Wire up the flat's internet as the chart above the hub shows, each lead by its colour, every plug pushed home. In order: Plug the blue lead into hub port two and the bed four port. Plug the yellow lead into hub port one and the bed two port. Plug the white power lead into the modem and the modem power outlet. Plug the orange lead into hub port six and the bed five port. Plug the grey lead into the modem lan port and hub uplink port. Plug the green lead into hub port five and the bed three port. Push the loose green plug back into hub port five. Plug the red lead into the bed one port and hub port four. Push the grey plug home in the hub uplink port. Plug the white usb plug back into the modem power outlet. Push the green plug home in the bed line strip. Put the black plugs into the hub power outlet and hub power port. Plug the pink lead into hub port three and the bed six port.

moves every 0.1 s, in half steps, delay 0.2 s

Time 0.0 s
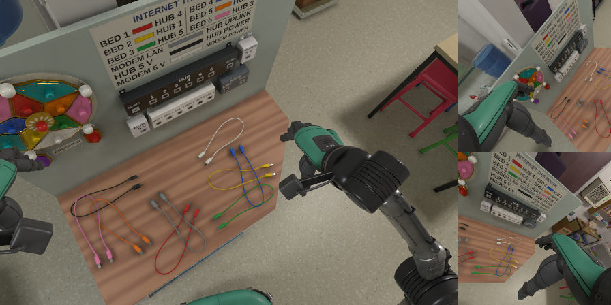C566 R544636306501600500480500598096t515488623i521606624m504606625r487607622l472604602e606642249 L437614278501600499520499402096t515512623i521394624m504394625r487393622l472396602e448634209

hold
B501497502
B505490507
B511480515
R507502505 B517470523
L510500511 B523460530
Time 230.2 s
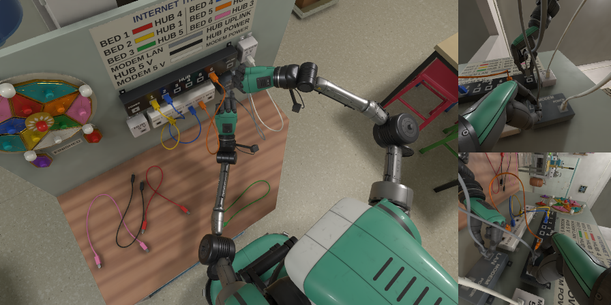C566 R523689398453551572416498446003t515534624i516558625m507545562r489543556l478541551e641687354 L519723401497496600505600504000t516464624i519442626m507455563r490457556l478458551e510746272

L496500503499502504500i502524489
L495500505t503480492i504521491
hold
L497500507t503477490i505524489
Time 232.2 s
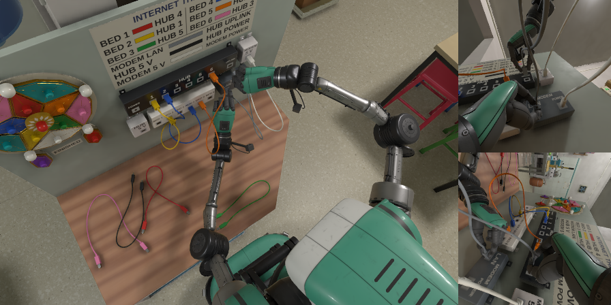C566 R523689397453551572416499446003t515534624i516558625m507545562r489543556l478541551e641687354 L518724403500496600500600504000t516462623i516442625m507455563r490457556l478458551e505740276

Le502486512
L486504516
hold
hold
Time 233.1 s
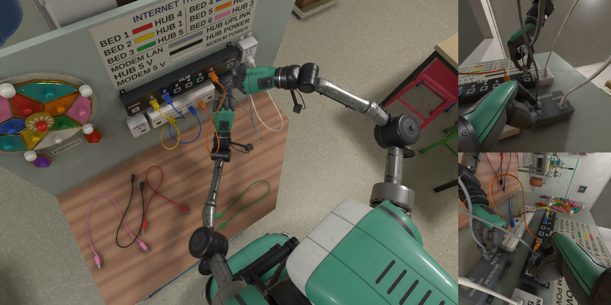C566 R523689397453551572416499446003t515534624i516558625m507545562r489543556l478541551e641687354 L518724404500496600500600504000t517462623i516442625m507455563r490457556l478458551e505739276

Lt500501500i500499500
Li500499500
Lt500502500i499499500
L498502502t500503500i500500499
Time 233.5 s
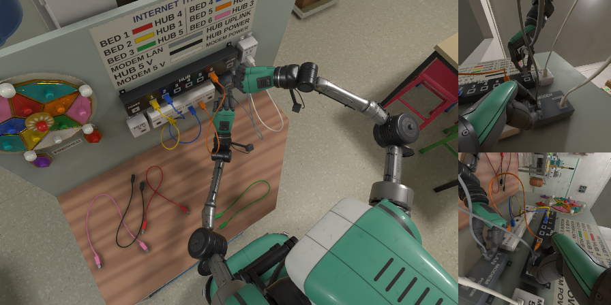C566 R523689398453551572416499446003t515534624i516558625m507545562r489543556l478541551e641687354 L518724403500496600500600504001t517463623i517439626m507455563r490457556l478458551e504740275

Lt500506500i500497499m500500502r500501501l500501501
Lt499506501i499497499m500499504r500501502
Lm500501505r500502506l501502505
Rt505529488i506473487 Lt499503501m500502508r500501504l501501504
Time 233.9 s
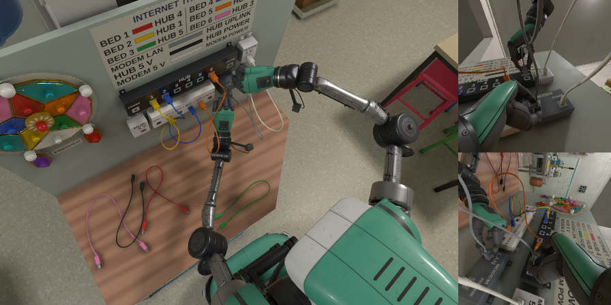C566 R523689398453551572416498446003t515534624i516558625m507545562r489543556l478541551e641687354 L517724404499497600500600503007t516467623i516436625m507455564r490457556l478459551e504740276

L501498496i500501500r500502507l501501506
L502498486r500501505
L502500471m499500502r500501504l500501504
L506500457m499500502r500500502l500500502
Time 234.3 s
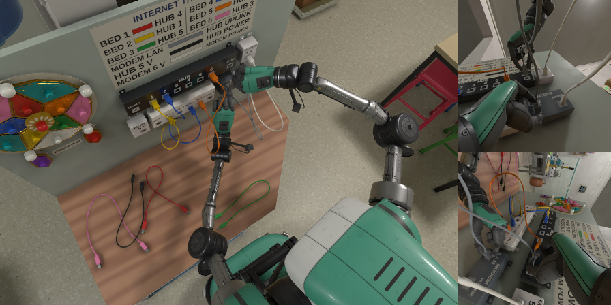C566 R523689398453551572416498446003t516534624i516558625m507545562r489543556l478541551e641687354 L517724403499497600500600503011t516471624i515434625m507457572r490460563l479460557e504741274

L505502443l500500501
L508502432
L509502424
L508500420502500500500
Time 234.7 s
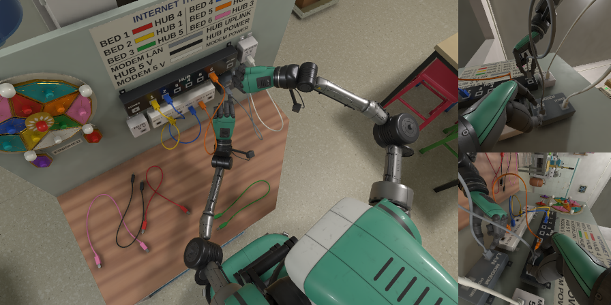C566 R523689398453551572416498446003t517534624i516558625m507545562r489543556l478541551e641687354 L518725393499497600500600503011t515471624i516435625m506457574r490460566l479461560e500749263

L510500420e483532430
L511492424e486526433
L509482428502498502500e491520439
L506468430507496507500
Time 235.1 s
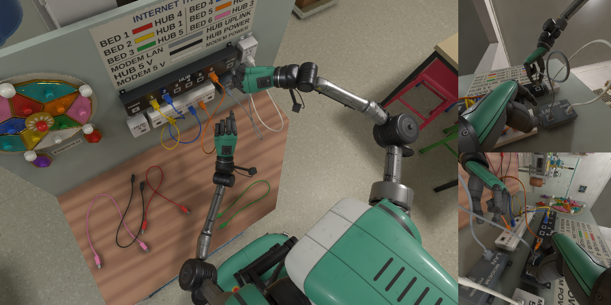C566 R523689398453551572416498446003t517534624i516558625m507545562r489543556l478541551e641687354 L521725377499497600500600503011t515471624i516435625m506457574r490460566l479461560e497756248

Rt502529488 L504460431510494511500t500504500i500497500
L498454434512492514500i500496500
L496450436515492518500
L495446438517490520500i499498500
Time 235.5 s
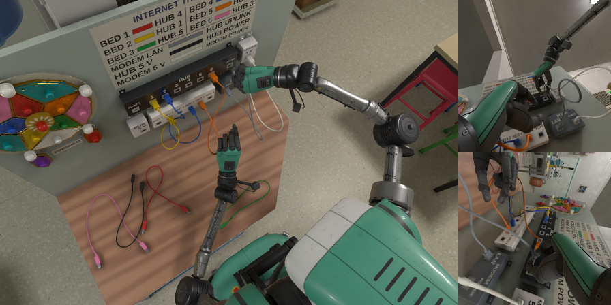C566 R523689398453551572416498446003t517534624i516558625m507545562r489543556l478541551e641687354 L522718362496493600494600507013t515473624i516434625m506457574r490460566l479461560e495758237

L493444440519490521500
L493444442520488525500
L496442444523486531500
L498442444525486535500e458470478
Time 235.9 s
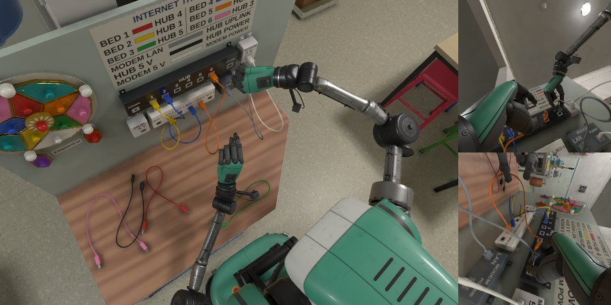C566 R523689398453551572416498446003t516534624i516558625m507545562r489543556l478541551e641687354 L520706349491480597478596518016t515475624i515431625m506457574r490460566l479461560e490757229

L498440446526486537500e453464481
L500444447526486539500
L503448451526488541500
L504454457525488545500
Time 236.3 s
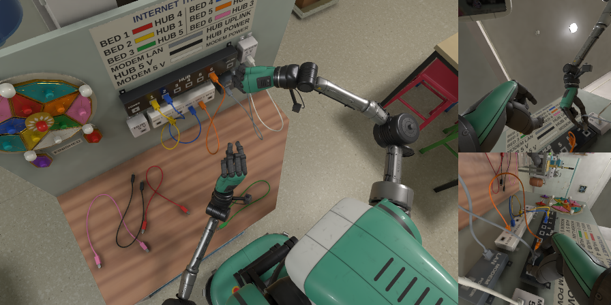C566 R523689398453551572416498446003t516534624i516558625m507545562r489543556l478541551e641687354 L520693337489461591453583530016t515475624i515431625m506457574r490460566l479461560e481750224

L505462463523488545500
L505470469521488545500
L505476477517488548500
L500480484515488548500
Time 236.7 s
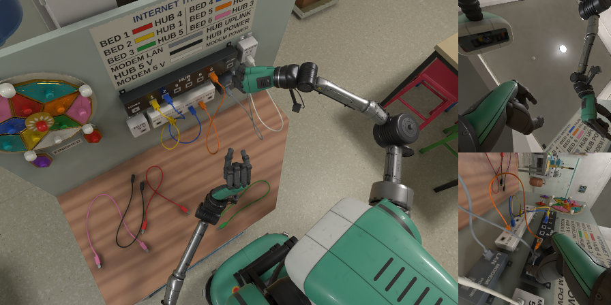C566 R523689398453551572416498446003t516534624i516558625m507545562r489543556l478541551e641687354 L521683328497443582427558537016t515475624i515431625m506457574r490460566l479461560e472740221

L495486491511488549500
L486492498507486549500
L479494505505484548500
L469494511503482546500
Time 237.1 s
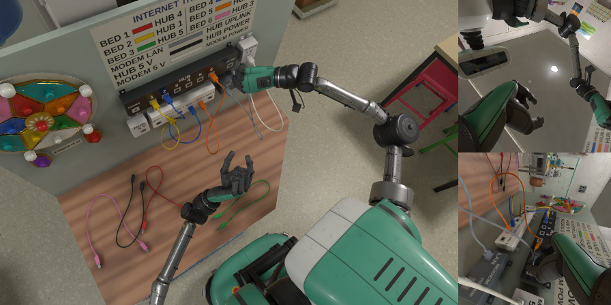C566 R523689398453551572416498446003t516534624i516558625m507545562r489543556l478541551e641687354 L521680325511436576409524534016t515475624i515431625m506457574r490460566l479461560e465728218

L460494516499480547500
L444494521497476545500
L435490522494472541500
L428484519493470533500
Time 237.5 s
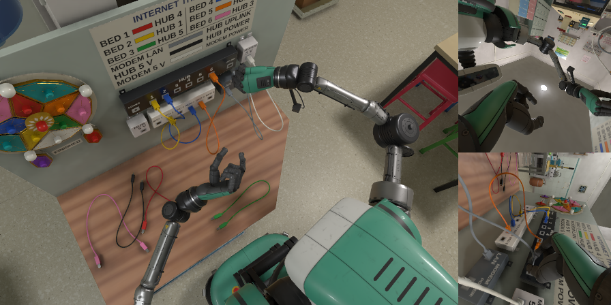C566 R523689398453551572416498446003t516534624i516558625m507545562r489543556l478541551e641687354 L514679328522441578403491521016t515475624i515431625m506457574r490460566l479461560e461715214

L428482517494472527500
L437482514495476521500
L449484510496480515500
L472490504
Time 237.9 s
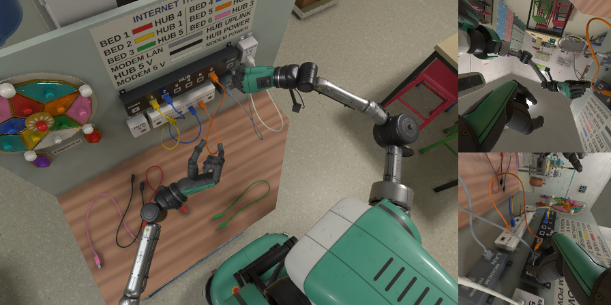C566 R523689398453551572416498446003t516534624i516558625m507545562r489543556l478541551e641687354 L499676332518449584405469502016t515475624i515431625m506457574r490460566l479461560e459707210

L490496501498496502500
hold
hold
R501498504502496500500t502529487
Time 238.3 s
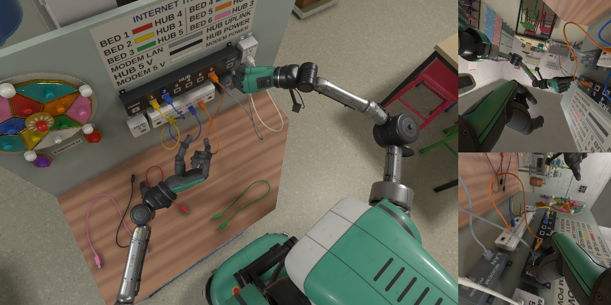C566 R523689398453551572416499446003t516534624i516558625m507545562r489543556l478541551e641687354 L494675333515451586407464496016t515475624i515431625m506457574r490460566l479461560e459705209

R499496508502494500500
R498496512504492497500
R498498510504494497500
R499498506502496500500
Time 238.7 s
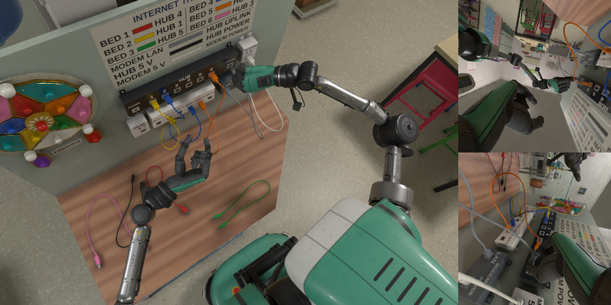C566 R523689399451551571417499444003t516534624i516558625m507545562r489543556l478541551e640687354 L494675333515451586407464496016t515475624i515431625m506457574r490460566l479461560e459705209

hold
hold
hold
hold
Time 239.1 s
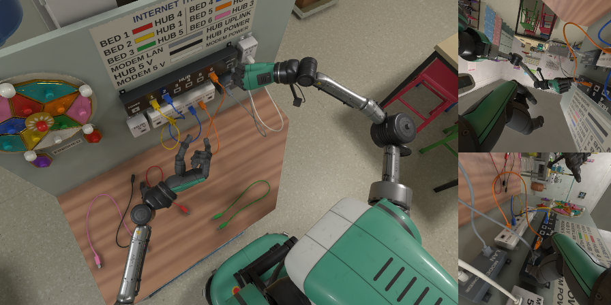C566 R522689400450550570419501441003t516534624i516558625m507545562r489543556l478541551e640687354 L494675333515451586407464496016t515475624i515431625m506457574r490460566l479461560e459705209

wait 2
R500500502500500498500
R498500502499500496500
R497500505
R495500507500500498500
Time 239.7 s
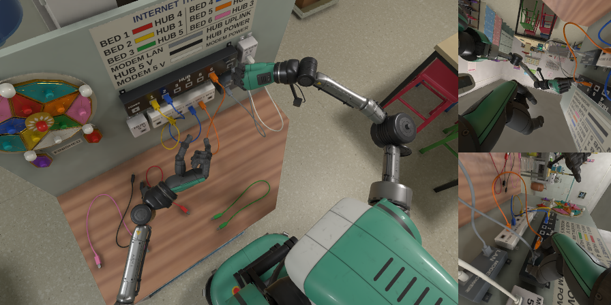C566 R522689401450551570419501442003t516534624i516558625m507545562r489543556l478541551e639687355 L494675333515451586407464496016t515475624i515431625m506457574r490460566l479461560e459705209

R493500509
R493500509
R493500509
R496500511
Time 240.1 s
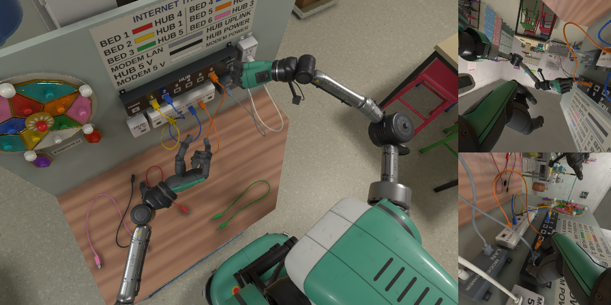C566 R521689402451552570419502442002t516534624i516558625m507545562r489543556l478541551e637687355 L494675333515451586407464496016t515475624i515431625m506457574r490460566l479461560e459705209

R497500507
hold
hold
hold
